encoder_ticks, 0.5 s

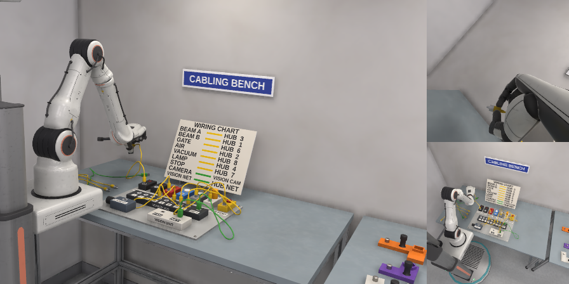R joints -7 22 131 -7 -59 23, 683 172 152, 58 23 -78, 70 36 62, 0, tips 26 51 154, 26 80 156, 9 64 88, -14 62 79, -32 60 71. Torso joints 573. Base. Camera -907 -1172 671, 85 47 -22, 50 -87 6
1973,2302,3536,1967,1382,2313,0,26,51,154,26,80,156,9,64,88,-14,62,79,-32,60,71,573,0,0,2048

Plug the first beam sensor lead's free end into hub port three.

1972,2309,3532,1972,1378,2311,1,27,61,149,27,71,151,9,64,89,-14,62,78,-31,59,72,573,-104,-42,2048
